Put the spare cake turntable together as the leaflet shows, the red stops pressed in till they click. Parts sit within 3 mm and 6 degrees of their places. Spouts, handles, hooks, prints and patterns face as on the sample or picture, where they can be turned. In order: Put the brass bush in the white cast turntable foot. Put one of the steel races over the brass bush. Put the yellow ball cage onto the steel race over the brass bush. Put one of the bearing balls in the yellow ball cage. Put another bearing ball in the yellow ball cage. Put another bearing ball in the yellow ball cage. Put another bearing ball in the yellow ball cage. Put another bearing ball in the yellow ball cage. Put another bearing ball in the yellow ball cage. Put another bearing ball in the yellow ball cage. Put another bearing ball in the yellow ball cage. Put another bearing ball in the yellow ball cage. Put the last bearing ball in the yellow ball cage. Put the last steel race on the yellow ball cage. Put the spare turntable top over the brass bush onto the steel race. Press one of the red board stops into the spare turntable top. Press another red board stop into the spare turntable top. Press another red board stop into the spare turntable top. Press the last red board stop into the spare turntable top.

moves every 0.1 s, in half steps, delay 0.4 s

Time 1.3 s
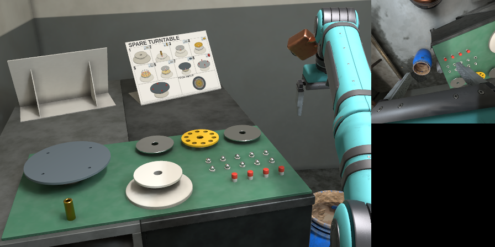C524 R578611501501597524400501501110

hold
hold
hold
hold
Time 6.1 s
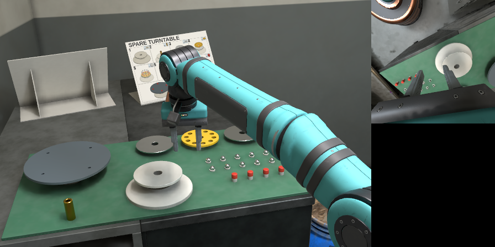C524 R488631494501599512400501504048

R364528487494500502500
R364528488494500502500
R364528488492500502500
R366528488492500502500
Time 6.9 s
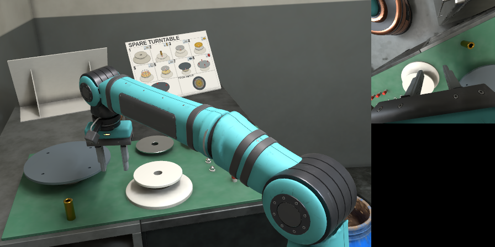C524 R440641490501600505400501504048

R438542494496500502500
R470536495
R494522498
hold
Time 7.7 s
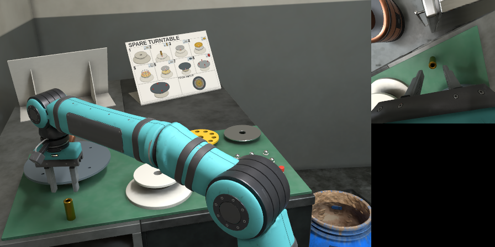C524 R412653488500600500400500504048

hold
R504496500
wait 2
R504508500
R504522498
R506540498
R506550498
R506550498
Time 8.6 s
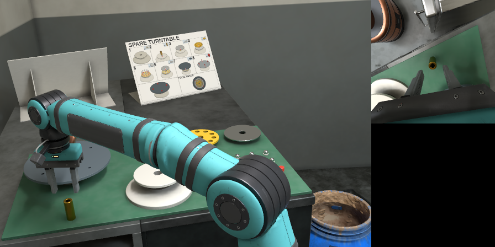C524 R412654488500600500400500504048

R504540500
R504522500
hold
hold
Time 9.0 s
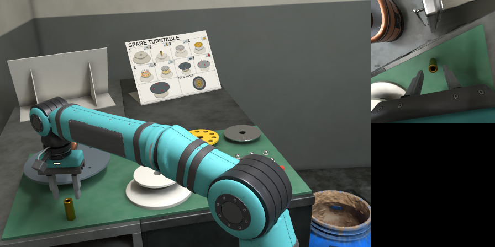C524 R412661488500600500400500504048

R502496498500500500460
R502496498500500500460
R502498498500500500460
R502498498500500500475
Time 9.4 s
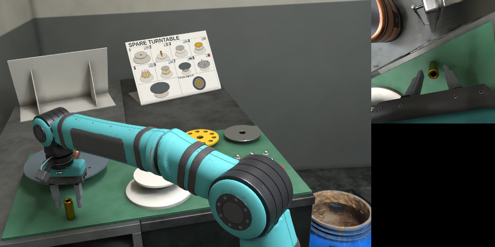C524 R412665488500600500400500504048

hold
hold
R504488500
R508476502
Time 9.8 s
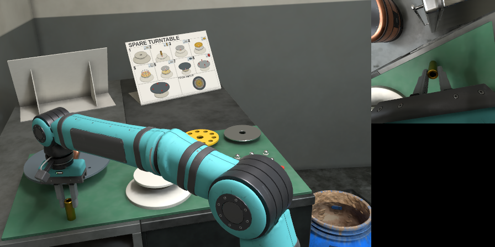C524 R412665488500600500400500504023

R526458511
R547448522
R573444535
R592450546
R604458552
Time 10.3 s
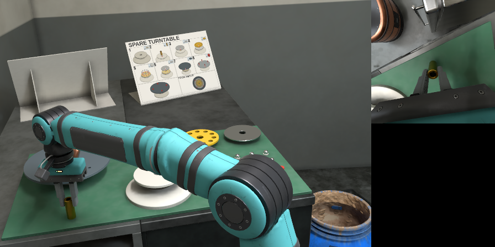C524 R413663488500600500400500504023

R608462554
R610462554
R610462554
R610462554
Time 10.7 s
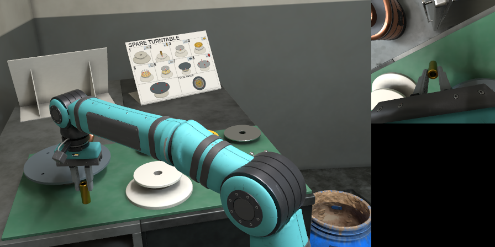C524 R427654496500600500400500504023

R608462554
R608464554
R606466552
R598476548
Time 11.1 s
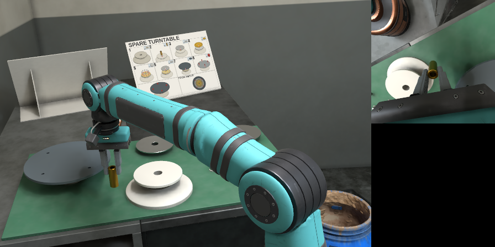C524 R446648505500600500400500504023

R584488543
R557506528
R531516515
R512514504
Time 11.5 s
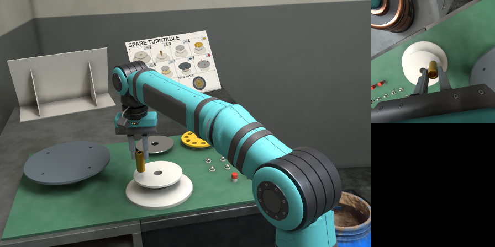C524 R464643514500600500400500504023

hold
hold
hold
hold
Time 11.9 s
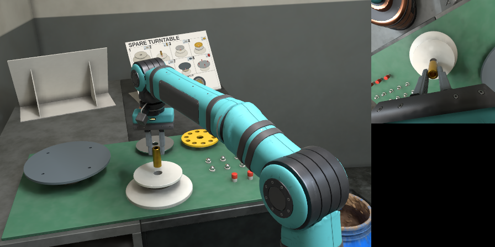C524 R471645518500600500400500504023

hold
hold
R500498498
hold
hold
R502496498
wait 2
R500506500
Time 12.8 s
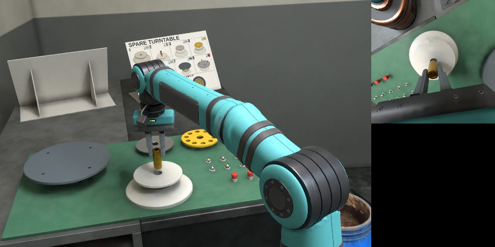C524 R471646518500600500400500504023

R500514500
R500522500
R500520500
R500520500
R500518500
R502520498
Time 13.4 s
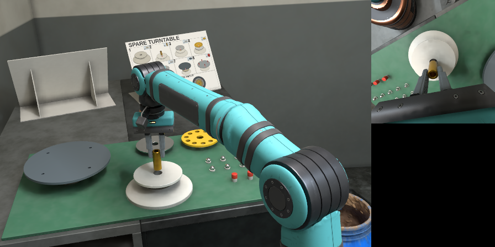C524 R471648519500600500400500504023

R502520498
R502528498
R502534500
R502538500
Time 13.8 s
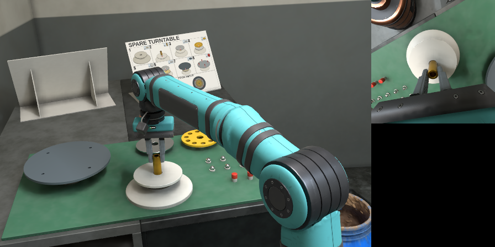C524 R471651519500600500400500504023

R502538498
R502534498
R502532500
hold
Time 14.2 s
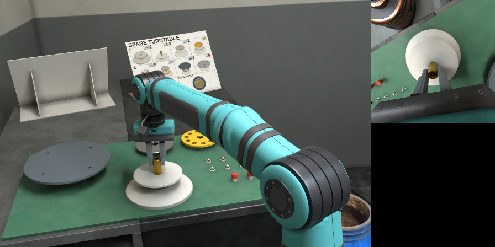C524 R471655519500600500400500504023

R502518500
hold
hold
R502512498
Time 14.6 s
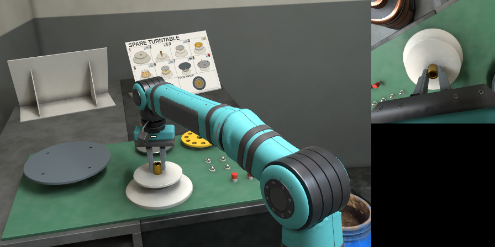C524 R471658519500600500400500504023

R502506498
R502502498
R502500498500500500521
hold
R502498498
hold
R502492498
R502484500
R504472502
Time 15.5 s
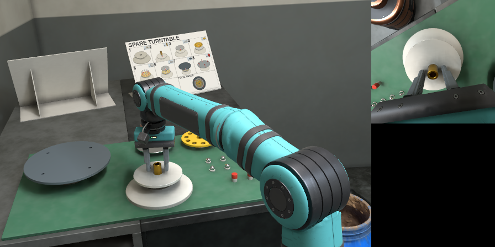C524 R471658519500600500400500504044

R516460509502502504500
R533454523504504512518
R560466544509508524500
R583486562511512531500
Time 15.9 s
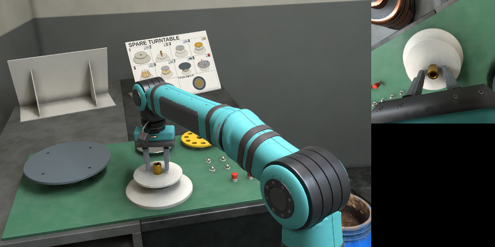C524 R471657519500600500400500504044

R596502573512514537500
R601508577513516539500
R601508578513516541500
R600506576516516541500
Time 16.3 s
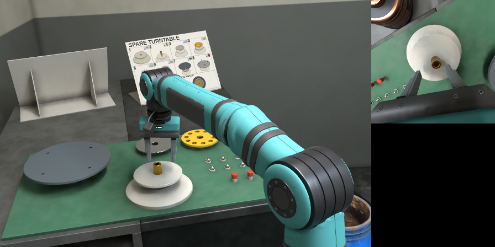C524 R477651524491600503401491507062

R600504577515516543500
R599504576516516542500
R600504577514516542500
R599504576514516540500
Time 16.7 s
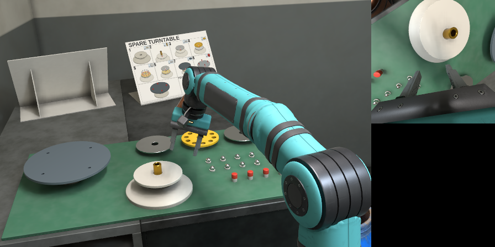C524 R494652537469594512407467514062

R600504576515516540500
R599502575515516540500
R600502577516516542500
R601504576514516542500
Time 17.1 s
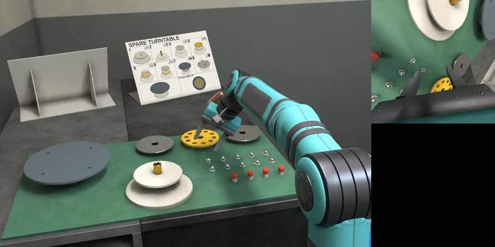C524 R513654553445580524422441519062

R601502578515516542500
R604502577515516542500
R604500576515516540500
R603502575514516538500
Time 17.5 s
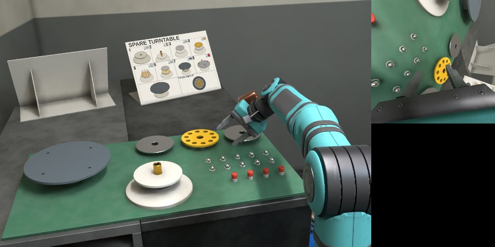C524 R529654565432564535438424520062

R594504568512514534500
R582510560510512531500
R556516541507508522500
R532520522504506514500
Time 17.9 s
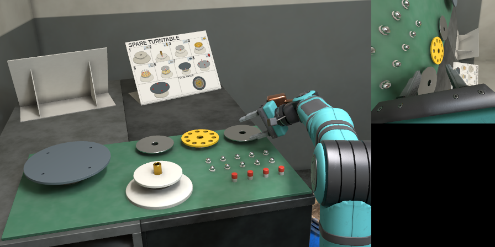C524 R549655580422540548463409517062

R513514507
hold
hold
hold
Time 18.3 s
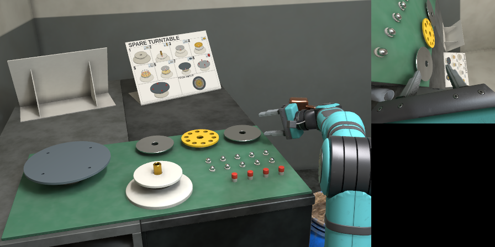C524 R560658588420527553478404514062

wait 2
R496496498
hold
R495496496
hold
R498498497
